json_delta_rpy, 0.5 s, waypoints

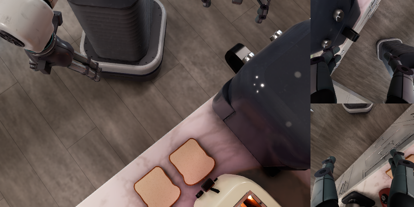R 564 43 223, 0 0 -100, 0 100 0, 126, tips 0 -75 146, 12 74 147, -12 74 147. L 390 418 276, 9 8 -99, -20 -97 -10, 105, tips 0 62 146, 12 -61 147, -12 -61 147. Camera 771 284 871, -22 -3 -97, -11 99 -1

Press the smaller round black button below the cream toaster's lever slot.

{"right": {"position": {"x": 0.4, "y": -1.0, "z": -0.6}, "rotation": {"roll": 0.1, "pitch": 0.0, "yaw": 0.0}}, "left": {"position": {"x": 86.7, "y": -68.7, "z": -28.5}, "rotation": {"roll": 15.0, "pitch": -4.2, "yaw": -32.1}, "grip": 0.78, "thumb": {"thumb_x": 0.0, "thumb_y": -2.4, "thumb_z": 0.0}, "index": {"index_x": 0.0, "index_y": 5.3, "index_z": -0.2}, "middle": {"middle_x": 0.0, "middle_y": 5.3, "middle_z": -0.2}}}
